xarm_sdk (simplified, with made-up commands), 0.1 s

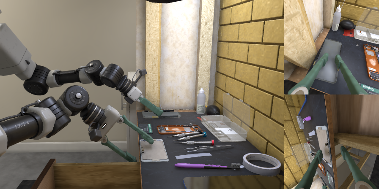R 677 115 -4, 76 8 -64, -64 -7 -77, 66. L 762 432 21, 75 13 -64, 17 -99 -1, 24. Camera 652 -605 333, 4 97 -22, 100 -4 0
right.set_servo_cartesian([676.8, 114.5, -3.9, -129.8, 0.1, -84.0])
right.set_gripper_position(452)
left.set_servo_cartesian([762.0, 432.1, 21.3, -179.5, -49.9, 9.4])
left.set_gripper_position(167)

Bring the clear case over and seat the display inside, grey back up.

right.set_servo_cartesian([676.9, 114.6, -4.0, -129.8, 0.1, -84.0])
left.set_servo_cartesian([762.3, 417.1, 20.3, -179.5, -50.0, 9.4])
left.set_gripper_position(168)
